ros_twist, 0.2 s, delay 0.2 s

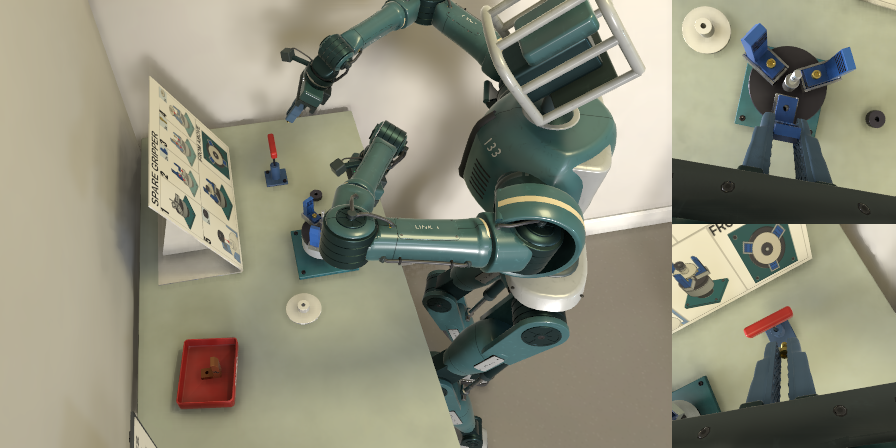R 564 -174 1060, 51 5 -86, 11 -99 1, 9. L 395 48 999, 38 16 -91, 37 -93 -1, 20. Base. Camera 249 908 2006, 12 -63 -77, -98 -18 -1

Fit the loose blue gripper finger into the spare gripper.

right_twist: {linear: {x: 0.000, y: 0.000, z: 0.000}, angular: {x: 0.00, y: 0.00, z: 0.00}}
right_gripper: {position: 0.000}
left_twist: {linear: {x: 0.001, y: 0.000, z: -0.018}, angular: {x: 0.00, y: 0.00, z: 0.00}}
left_gripper: {position: 0.007}
cmd_vel: {linear: {x: 0.000, y: 0.000}, angular: {z: 0.00}}
